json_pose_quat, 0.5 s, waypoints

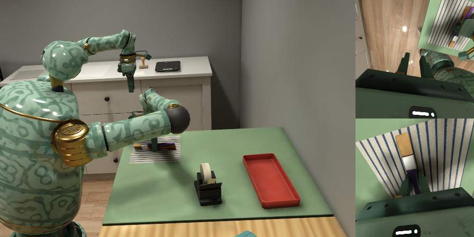R 496 -12 14, 1 -1 -100, 51 86 0, 20. L 509 202 209, 0 0 -100, -51 -86 0, 27. Base. Camera -72 -1230 738, 45 80 -41, 86 -51 -5
{"right": {"position": [0.496, -0.012, 0.014], "rotation": [0.004, 0.263, 0.965, -0.002], "gripper": 0.020}, "left": {"position": [0.509, 0.202, 0.209], "rotation": [0.001, -0.964, 0.266, -0.002], "gripper": 0.027}, "base": [0.000, 0.000, 0.000]}

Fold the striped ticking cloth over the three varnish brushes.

{"right": {"position": [0.501, -0.010, 0.055], "rotation": [0.004, 0.263, 0.965, -0.001]}, "left": {"position": [0.468, 0.221, 0.162]}}
